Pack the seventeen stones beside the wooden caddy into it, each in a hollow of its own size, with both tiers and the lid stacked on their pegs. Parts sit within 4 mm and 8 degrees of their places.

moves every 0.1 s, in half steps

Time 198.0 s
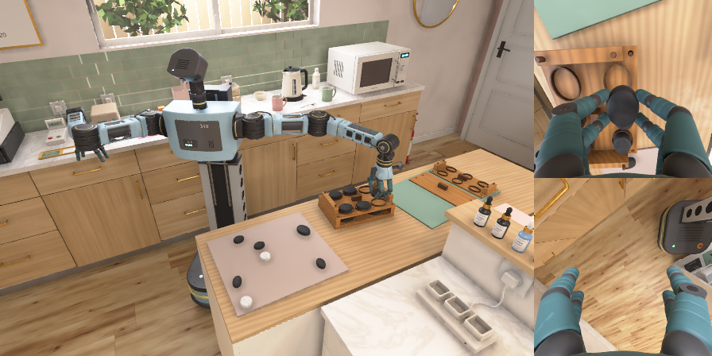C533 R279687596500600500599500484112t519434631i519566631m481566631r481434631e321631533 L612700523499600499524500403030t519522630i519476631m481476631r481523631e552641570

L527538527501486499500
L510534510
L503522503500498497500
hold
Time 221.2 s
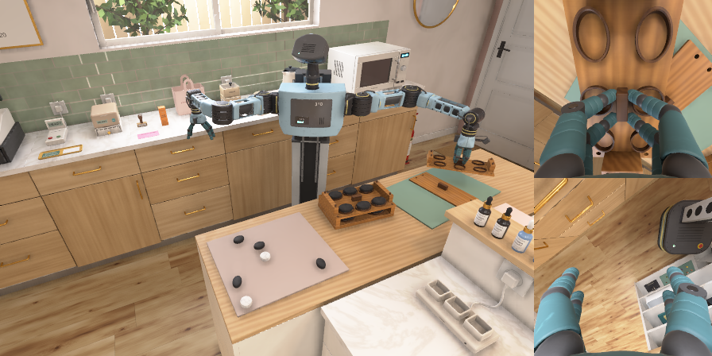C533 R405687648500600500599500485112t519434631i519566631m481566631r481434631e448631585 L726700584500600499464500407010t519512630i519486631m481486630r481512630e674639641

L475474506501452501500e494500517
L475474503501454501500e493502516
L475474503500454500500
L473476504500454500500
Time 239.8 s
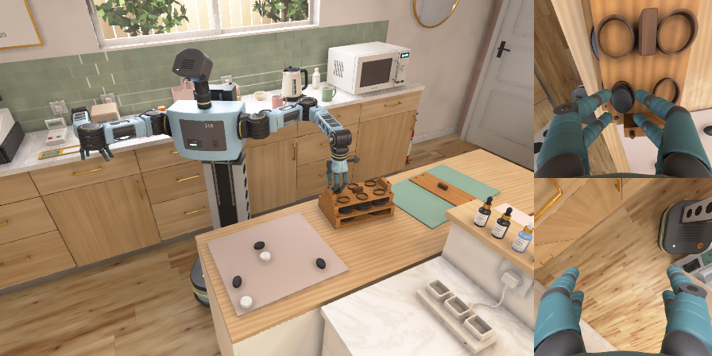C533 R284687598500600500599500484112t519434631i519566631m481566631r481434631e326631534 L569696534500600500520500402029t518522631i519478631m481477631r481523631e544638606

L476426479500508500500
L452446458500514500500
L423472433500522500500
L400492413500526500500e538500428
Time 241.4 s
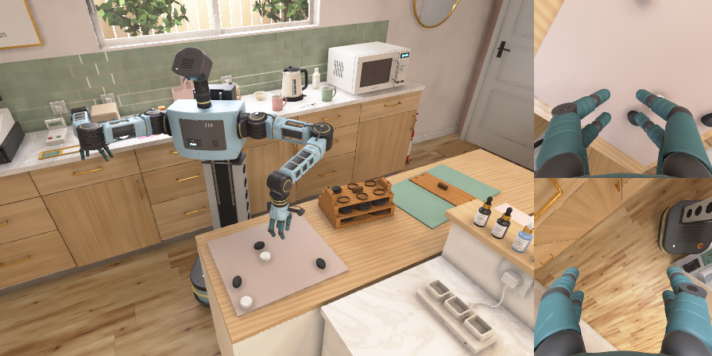C533 R284687597500600500599500484112t519434631i519566631m481566631r481434631e326631534 L505710475500600501460501408033t518525631i519476631m481475631r481525631e550643536

L416542429497522500500
L436530445496516501500
L460518466496510501500
L480510483
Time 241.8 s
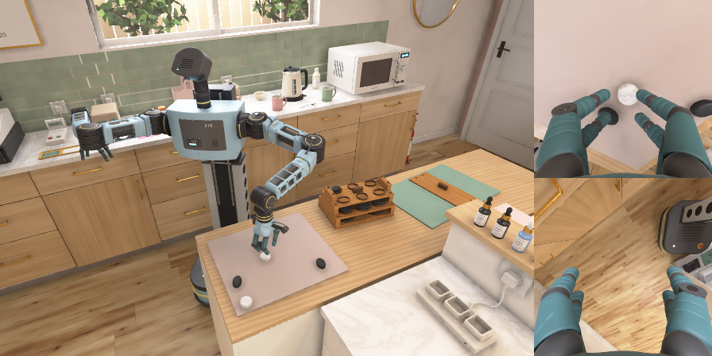C533 R283687597500600500599500484112t519434631i519566631m481566631r481434631e326631534 L493716464500600501450501413033t518525631i519476631m481475631r481525631e541647522

hold
hold
hold
L501500501500502500500
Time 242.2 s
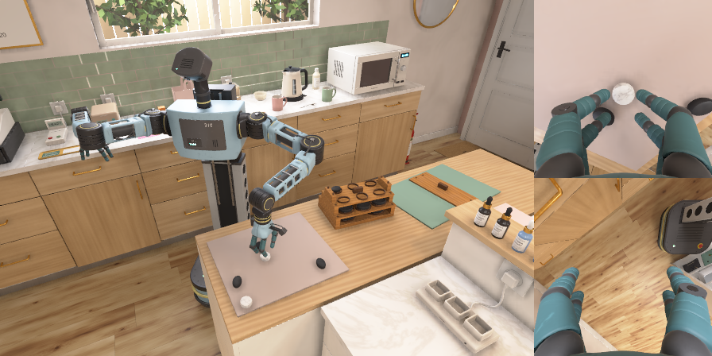C533 R284687597500600500599500484112t519434631i519566631m481566631r481434631e326631534 L492717463500600500449500414033t518525631i519476631m481475631r481525631e540647522

hold
L501498501
hold
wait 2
L500512500
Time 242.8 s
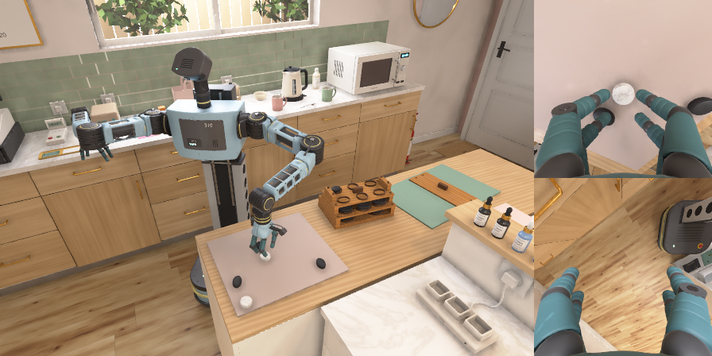C533 R284687597500600500599500484112t519434631i519566631m481566631r481434631e326631534 L492716463500600500448500414033t518525631i519476631m481475631r481525631e540647521

L501524499
L503540500
L503546500
L501542501
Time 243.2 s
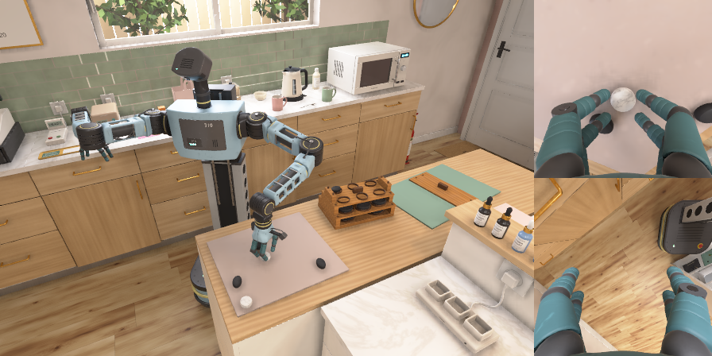C533 R284687597500600500599500484112t519434631i519566631m481566631r481434631e326631534 L492722463500600500449500414033t518525631i519476631m481475631r481525631e539649521

L500530503
L500516503
Lt500494500i500506500m500505500r500495500
L501500501t500488500i500512500m500511500r500489500
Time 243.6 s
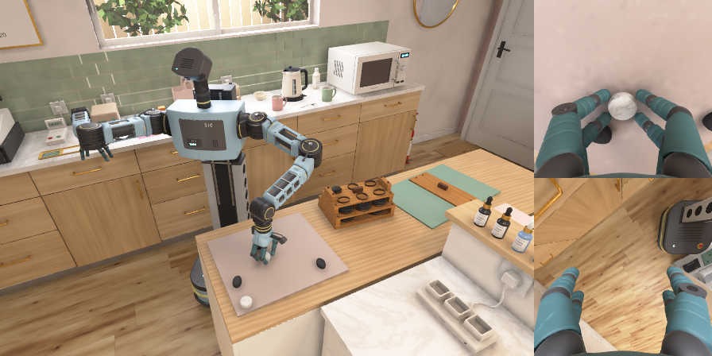C533 R284687597500600500599500484112t519434631i519566631m481566631r481434631e326631534 L492726463500600500448500414030t518523631i519477631m481476631r481524631e538650520

Lm500511500r500489500
Lt500498499i500505499m500505499r500496499
L501498501500498500500t500495496i500511495m500511495r500490495
Lt500490494i500518491m500518491r500483492
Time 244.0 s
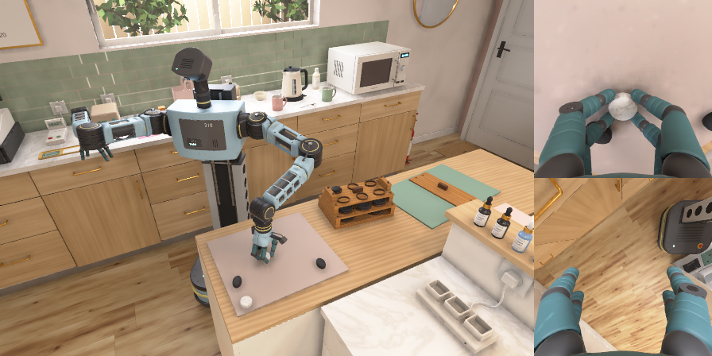C533 R283687597500600500599500484112t519434631i519566631m481566631r481434631e326631534 L492726463500600500449500414019t518518631i519483631m481482631r481518631e538650520

L501496501t500492496i500513494m500513494r500487494
L501482501i500511495m500512495r500487495
L503464503t500493498m500511496
L513440510499504501500
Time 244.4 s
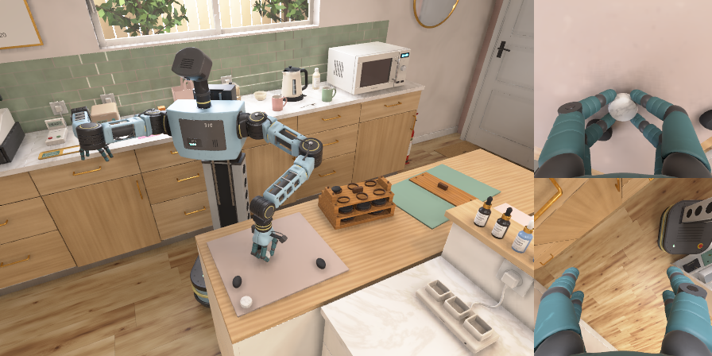C533 R284687597500600500599500484112t519434631i519566631m481566631r481434631e326631534 L492724463500600500449500414017t519517629i519484630m481483630r481518630e539650521

L530424518499506501500m500512496
L565424539500514500500t500492498i500513495m500513495
L599432556501520499500t499491497i500515494m500515494r500484494
L625440570501526499500t499489496i500517493m500517493r500482493
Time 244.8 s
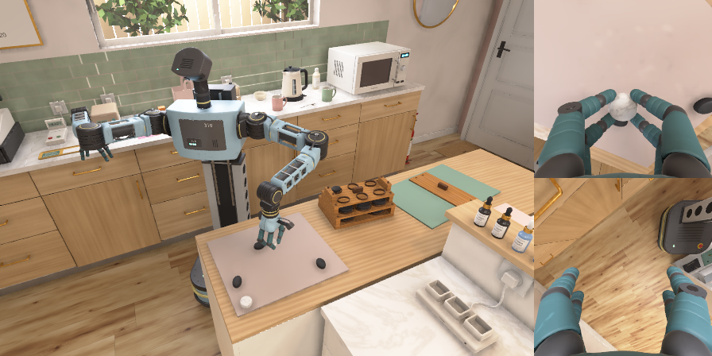C533 R283687597500600500599500484112t519434631i519566631m481566631r481434631e326631534 L501711468500600499444499417017t519516630i519484630m481483630r481517630e546645530

L636444578501528499500i500518492m500518492r500481492
L641444580500530500500
L642442581503530500500e539478628
L642442581503530500500e526486627
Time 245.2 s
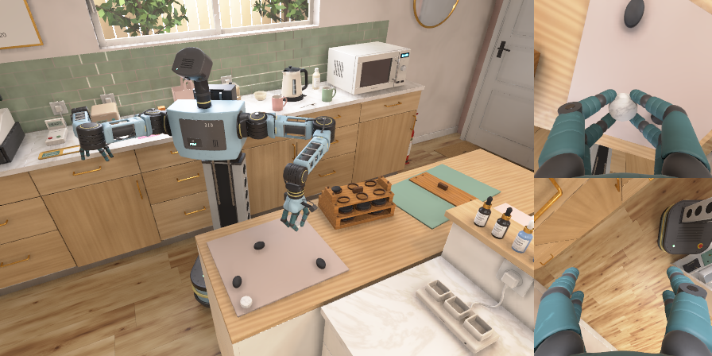C533 R284687598500600500599500484112t519434631i519566631m481566631r481434631e326631534 L524702481500600499430499428016t519516630i519484630m481483630r481517630e555639552

L643442582503530500500e514492620
L642444584501530499500e504490613
L642446584501530499500e497492600
L645454584501530499500e492496588
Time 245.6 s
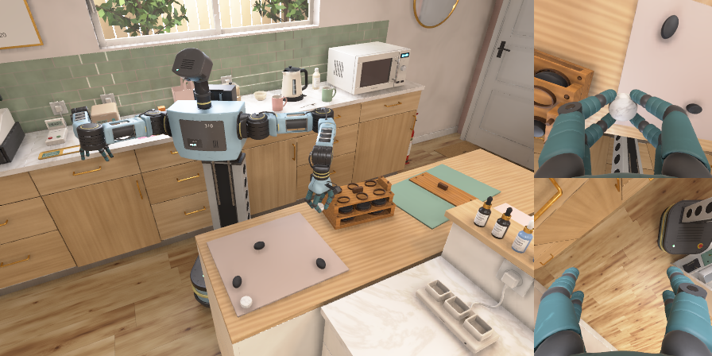C533 R284687597500600500599500484112t519434631i519566631m481566631r481434631e326631534 L548692495500600499419499442016t519516630i519484630m481483630r481517630e556637572

L645464584501530499500e489498574
L649480585501530499500e488498564
L648496587501530499500e488498552
L645512584501530499500e490502538
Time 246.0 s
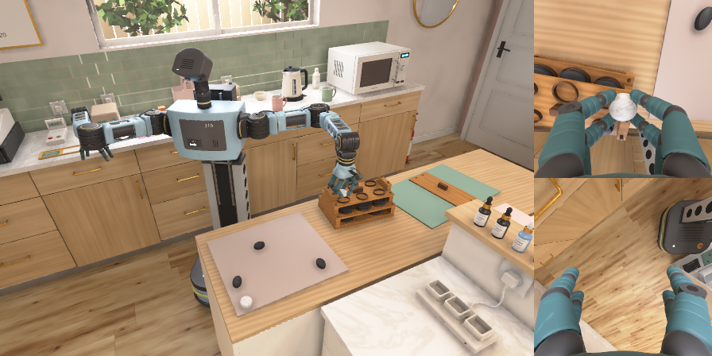C533 R284687597500600500599500484112t519434631i519566631m481566631r481434631e326631534 L573688510499600499410499457016t519516630i519484630m481483630r481517630e554637584

L634526578501528499500
L607534563501522499500
L577538545500516497500
L545530528
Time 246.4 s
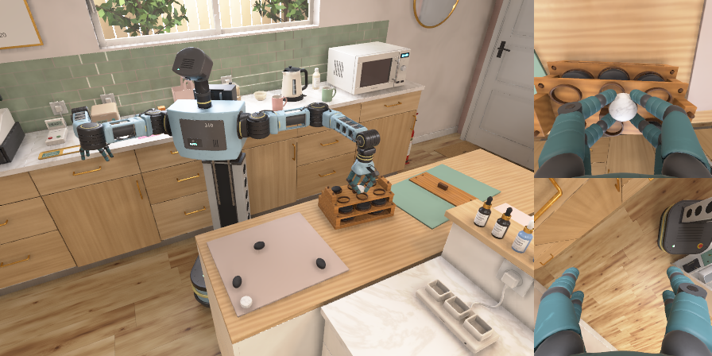C533 R284687598500600500599500484112t519434631i519566631m481566631r481434631e326631534 L592693521499600500405499470016t519516630i519484630m481483630r481517630e553638587

L523520514
L509508506500502497500
Lt500491497i501515494m501515494r501485494
L500500503t500494498i501511496m501512496r501488496
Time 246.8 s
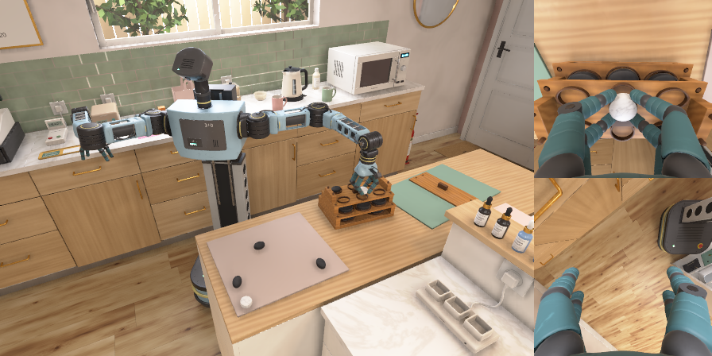C533 R284687597500600500599500484112t519434631i519566631m481566631r481434631e326631534 L595696522500600500404500472017t519516630i519484630m481483630r481517630e553638587

hold
Lm501512496r501488495
Li501512496m501512496r501487495
hold
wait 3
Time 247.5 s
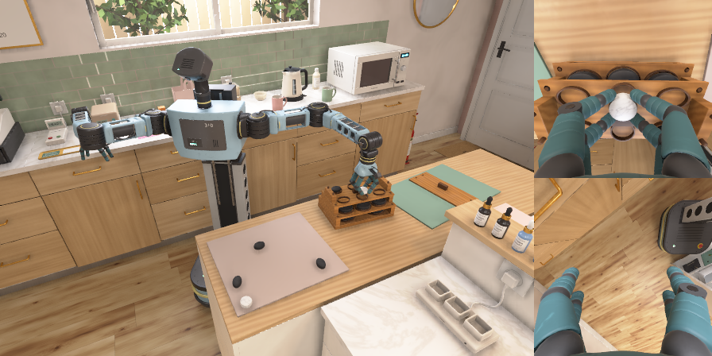C533 R284687597500600500599500484112t519434631i519566631m481566631r481434631e326631534 L595696523500600500404500472017t519516630i519483630m481483630r481517630e553638587

L499506501
L499514501
L499520501
L499520501
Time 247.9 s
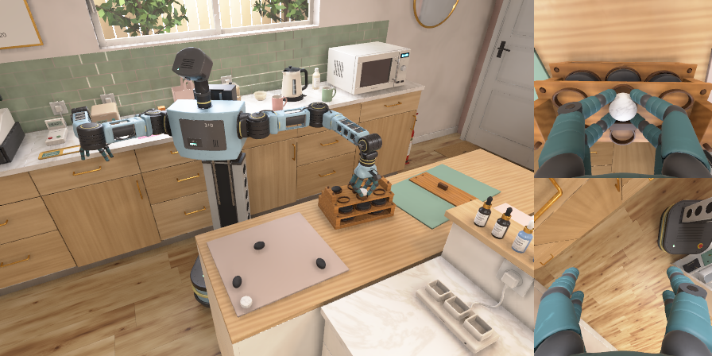C533 R284687597500600500599500484112t519434631i519566631m481566631r481434631e326631534 L595698523500600500404500472017t519516630i519483630m481483630r481517630e553638587

L499516501
L499512501
hold
Lt499495499i501509497m501509497r501490497
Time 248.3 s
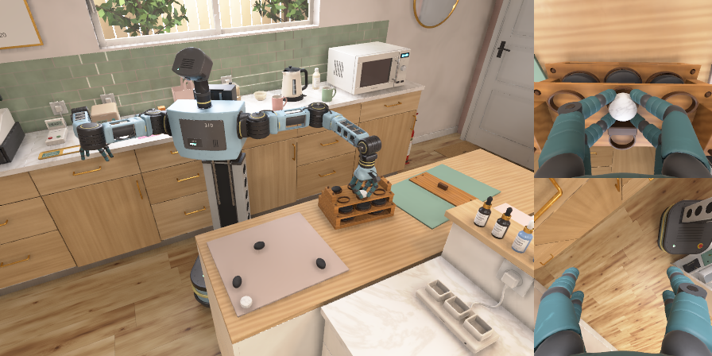C533 R284687598500600500599500484112t519434631i519566631m481566631r481434631e326631534 L595700523500600500404500472017t519516630i519483630m481483630r481517630e553638587

Lt500498500i500503499m500503499r500497499
Lt500501500i500499500m500499500r500501500
Lt500503500i500497500m500497500r500503500
Lt500503500i500497500m500497500r500503500
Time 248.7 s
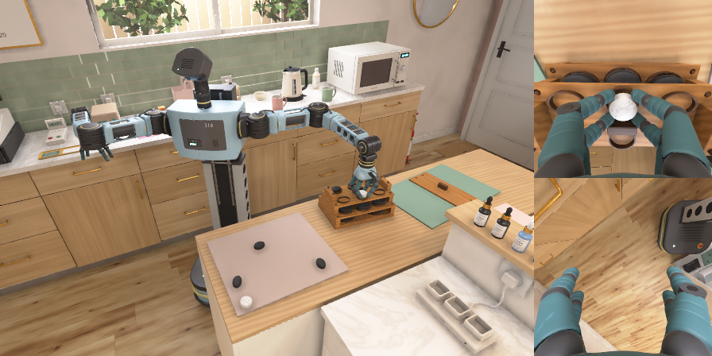C533 R284687598500600500599500484112t519434631i519566631m481566631r481434631e326631534 L595700523500600500404500472020t519518630i519482630m481480630r481520630e553638587

hold
Lt500502500
Li500497501
hold
hold
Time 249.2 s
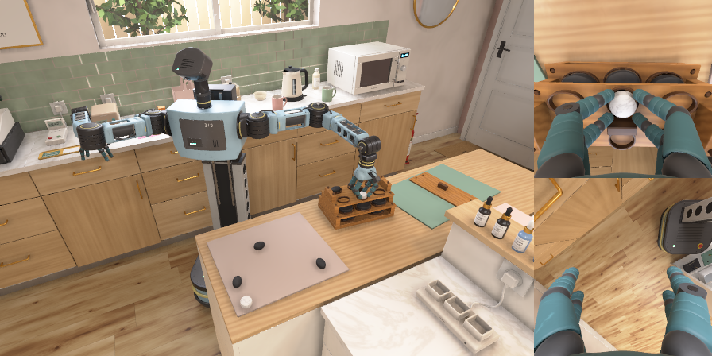C533 R284687598500600500599500484112t519434631i519566631m481566631r481434631e326631534 L595700523500600500404500472023t519521630i519481630m481479630r481521630e553638587

L501486501i500496501
L500470500
L494452492e501498496
L481446479t500502500m500499500r500501500e504500487
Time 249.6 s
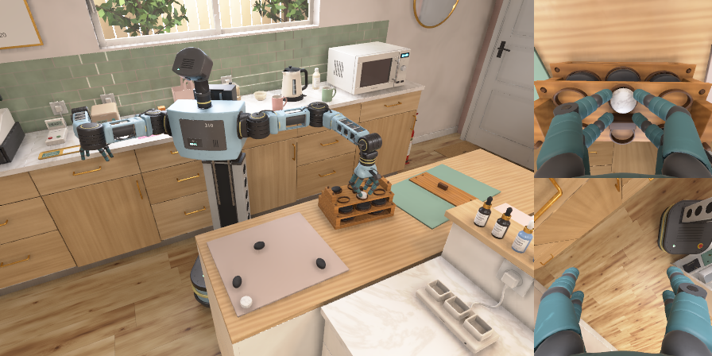C533 R284687598500600500599500484112t519434631i519566631m481566631r481434631e326631534 L595696522500600500404500472027t519521630i519478631m481479630r481521630e553637587

L461464451t500502501m500498501r500502501
L441492423501500501500i500499500
L423518396501498501500t500501501
L411534382
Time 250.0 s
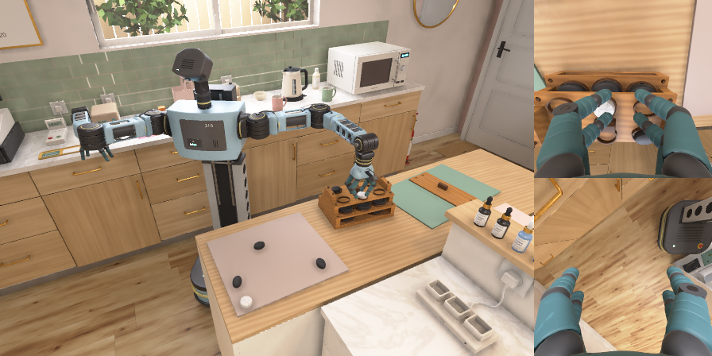C533 R284687598500600500599500484112t519434631i519566631m481566631r481434631e326631534 L586693511500600500404500471030t519523631i519477631m481477631r481523631e555637580

L406544376
L404548375
L404550375497498500500
L404552375
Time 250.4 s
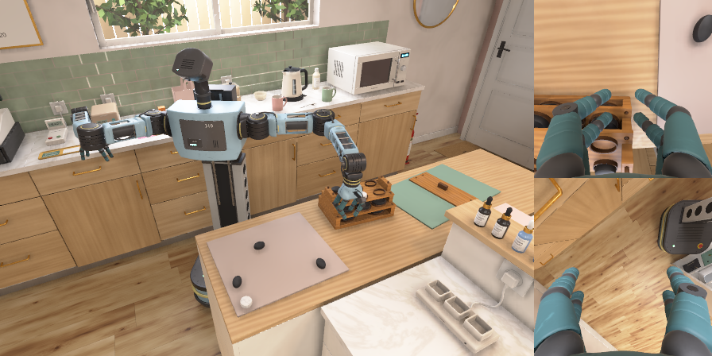C533 R284687597500600500599500484112t519434631i519566631m481566631r481434631e326631534 L571701489500600501404500470030t519523631i519477631m481477631r481523631e557638563

L404552375
L404552375
L407548380
L416544389497498500500e452518389
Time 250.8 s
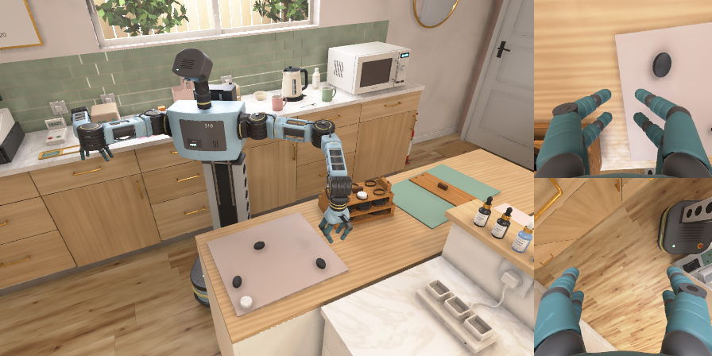C533 R284687597500600500599500484112t519434631i519566631m481566631r481434631e326631534 L555710467500600501405500470030t519523631i519477631m481477631r481523631e552642542

L430536409e451514404
L449526430
L467516456
L483508478
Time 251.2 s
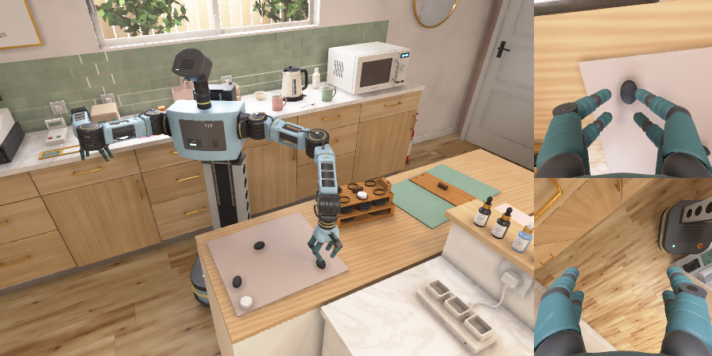C533 R284687597500600500599500484112t519434631i519566631m481566631r481434631e326631534 L545716453499600501405500469030t519523631i519477631m481477631r481523631e545644528

hold
L499500499
hold
hold
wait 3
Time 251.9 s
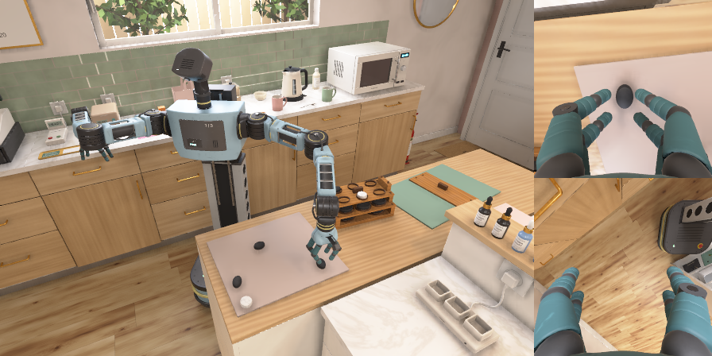C533 R284687597500600500599500484112t519434631i519566631m481566631r481434631e326631534 L544716452500600500405500469030t519523631i519477631m481477631r481523631e545645527

L497510506
L494524506
L493540507
L494548506
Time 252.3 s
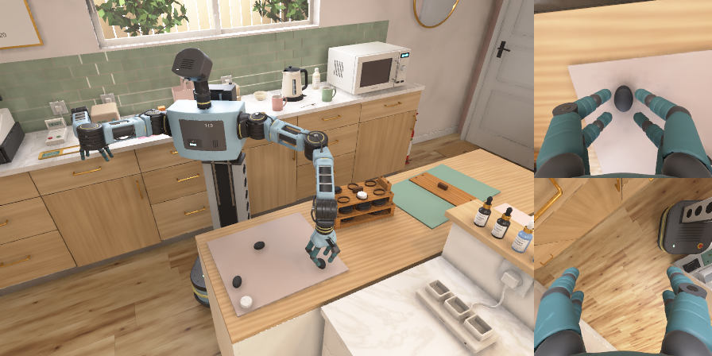C533 R284687597500600500599500484112t519434631i519566631m481566631r481434631e326631534 L543721453500600500405500469030t519523631i519477631m481477631r481523631e544646527

L496544504500498500500
L497532503
L500516503
Lt499494500i500505500m500506500r500494500
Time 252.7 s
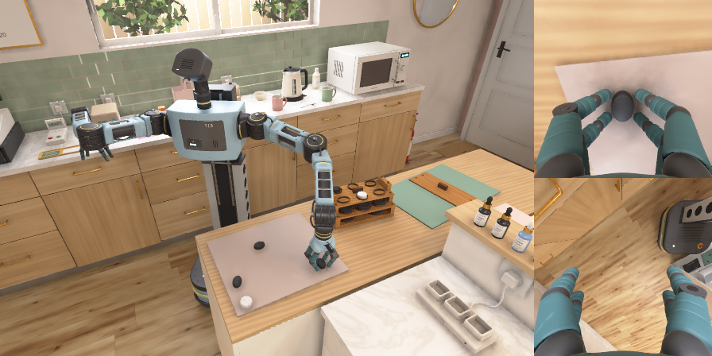C533 R284687597500600500599500484112t519434631i519566631m481566631r481434631e326631534 L543726453500600500405500468030t519523631i519477631m481477631r481523631e543648526

Lt499488500i500511500m500512500r500488500
Lt500496499i500503500m500504499r500496499
L499496501t500496498i500507498m500507497r500493497
Lt500491496i500515494m500515494r500486494
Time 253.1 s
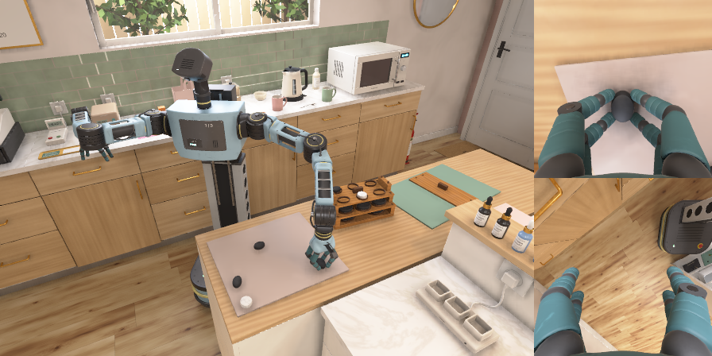C533 R284687597500600500599500484112t519434631i519566631m481566631r481434631e326631534 L543726453500600500405500468018t519517631i519482631m481483631r481517631e543648526

Lt500486494i500522490m500522490r500478490
L501496501r500479491
L501484501i500520491m500520491
L503466503
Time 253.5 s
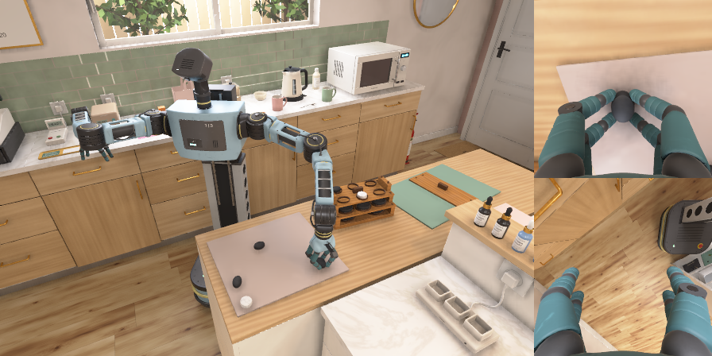C533 R284687597500600500599500484112t519434631i519566631m481566631r481434631e326631534 L543725453500600500405500468016t519515630i519483630m481484630r481516630e544647526

L509442511500496500500
L521426524500488500500
L546430551500472500500
L573440577500456500500
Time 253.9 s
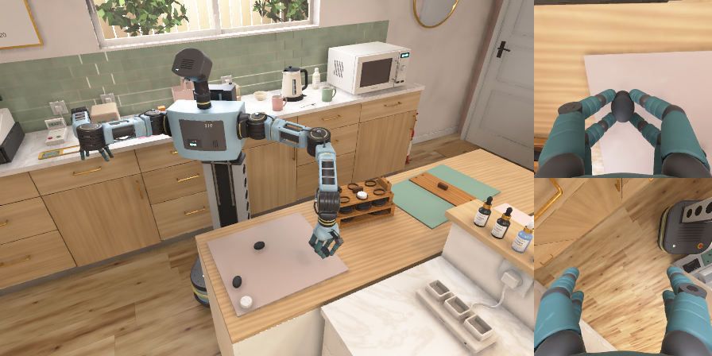C533 R284687597500600500599500484112t519434631i519566631m481566631r481434631e326631534 L548714458500600500409500459016t519515630i519483630m481484630r481516630e547644531

L596450600500444500500
L607454611501436501500
L610454617501434501500
L611454618501432501500
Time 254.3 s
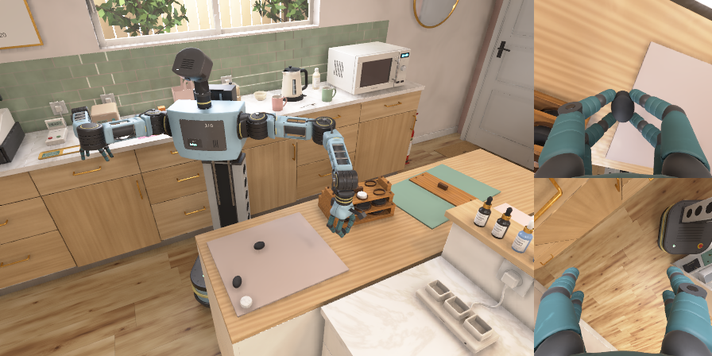C533 R284687598500600500599500484112t519434631i519566631m481566631r481434631e326631534 L565706476500600499429499429016t519515630i519483630m481484630r481516630e555640549

L611454618503432500500e518492599
L611454618503432500500e511494589
L611456618503432500500e505500583
L611456618501432501500
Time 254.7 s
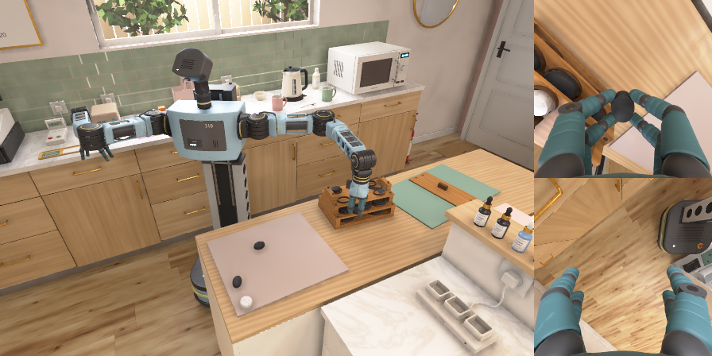C533 R284687597500600500599500484112t519434631i519566631m481566631r481434631e326631534 L584698496500600499462499407016t519515630i519483630m481484630r481516630e557639566

L613458619501432501500
L613458619500432500500
L610460617501432499500
L606466612501436499500e497494525
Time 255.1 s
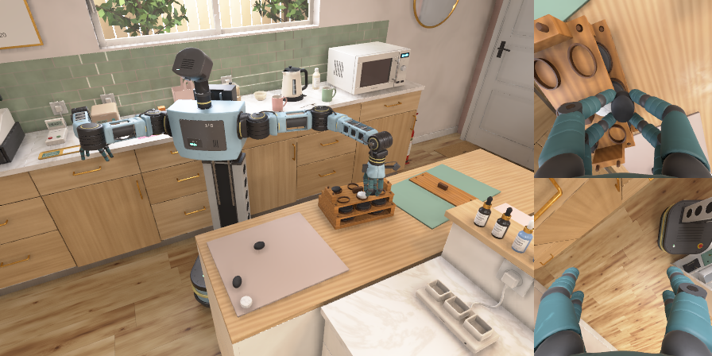C533 R284687597500600500599500484112t519434631i519566631m481566631r481434631e326631534 L603691516499600499501499400016t519515630i519483630m481484630r481516630e556638576

L591478598503444500500e499500510
L573494580501454499500
L547518552501470499500
L526536528501484499500
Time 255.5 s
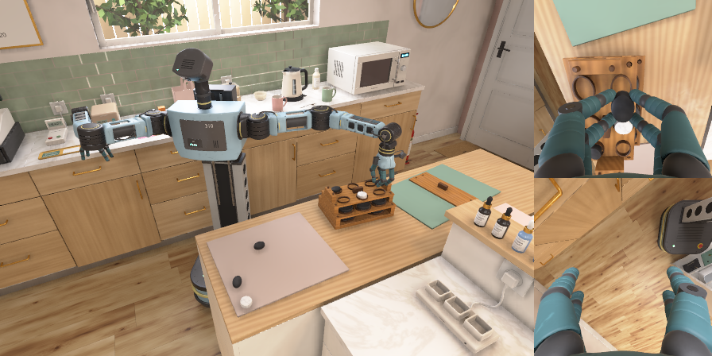C533 R284687598500600500599500484112t519434631i519566631m481566631r481434631e326631534 L614691529499600500526500403016t519515630i519483630m481484630r481516630e556638578

L509536511501494499500
L501524504
hold
hold
